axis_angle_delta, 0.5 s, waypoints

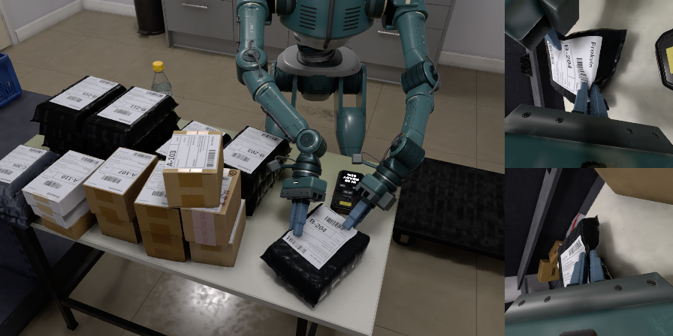R 751 -84 69, 78 -14 -61, -57 -58 -58, 7. L 719 42 63, 46 -57 -68, -47 49 -73, 7. Camera 1445 -126 820, -77 -6 -64, -8 100 0

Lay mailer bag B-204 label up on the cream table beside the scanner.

right position: 0.0 0.0 -3.0; rotation: 0.70 0.16 0.70 0.7; gripper: 0.6
left position: -0.1 -0.1 -2.9; rotation: -0.20 -0.53 -0.83 0.1; gripper: 0.6
